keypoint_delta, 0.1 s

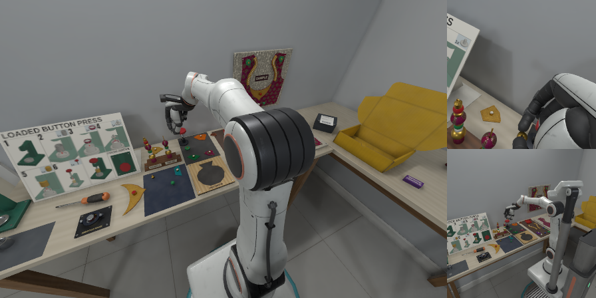R -251 419 605, -26 95 -14, -56 -4 83, 3, tips 24 49 155, 26 81 157, 9 64 89, -14 61 80, -31 59 73. Base. Camera 595, 0 66 75, 100 0 0

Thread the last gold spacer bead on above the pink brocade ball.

R475491485499500500503500491t501509496i502492496m500500500r500500500l501500500
